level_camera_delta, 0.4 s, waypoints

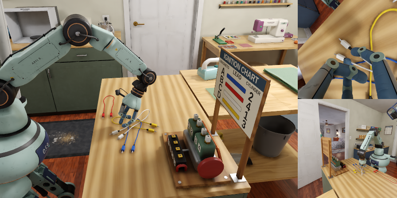R -135 604 834, -48 82 -31, 69 57 44, 25, tips 0 28 103, 15 8 147, -15 8 147. Base. Camera 1514, 0 50 87, 100 1 0

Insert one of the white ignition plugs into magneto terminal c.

R474529482500498500499t500500500i500501500m500501500 B500500500
